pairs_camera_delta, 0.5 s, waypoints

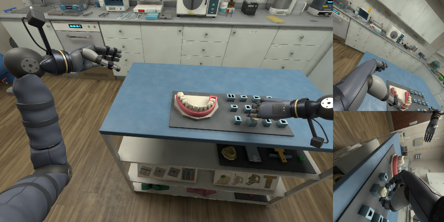R 370 19 619, 6 11 99, -100 -7 7, 23, tips 15 20 124, 15 74 126, 6 43 74, -10 40 66, -21 39 60. L -159 -165 484, 92 12 36, 20 67 -72, 96, tips 15 12 123, 21 -106 124, 4 -106 125, -13 -107 122, -28 -104 102. Camera 523, 0 -69 -72

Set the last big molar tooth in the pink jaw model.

R: position x=+0 y=+9 z=+9 rotation rx=+0.0 ry=+0.3 rz=+0.2 grip=-13 thumb thumb_x=+0 thumb_y=+8 thumb_z=+0 index index_x=+0 index_y=-10 index_z=+0 middle middle_x=+0 middle_y=+0 middle_z=-1 ring ring_x=+0 ring_y=+1 ring_z=-1 little little_x=+0 little_y=+0 little_z=+0 | L: position x=+1 y=+0 z=+0
